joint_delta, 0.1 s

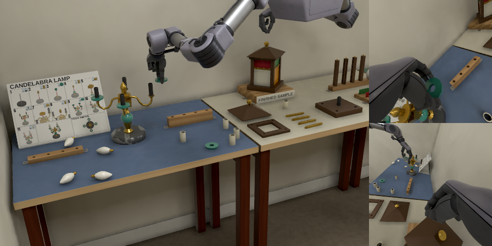R joints 4 47 129 83 -83 -6, 395 -256 376, -21 25 -94, 66 75 5, 0, tips 15 41 124, 21 52 125, 5 49 125, -12 41 60, -27 39 55. L joints -10 56 115 64 -57 -15, 437 414 276, 1 0 -100, -84 54 -1, 51, tips 15 -13 124, 23 -79 125, 5 -79 126, -12 -43 56, -28 -40 51. Torso joints 710. Base. Camera -996 1482 831, 71 -58 -40, -65 -75 -5

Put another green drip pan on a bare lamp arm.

R500501500501500500500t501504499i500498499m500500499r500500500l500500500 L590484423554436417485t501489499i500505500m500506499r500500500l500500500 B500500500
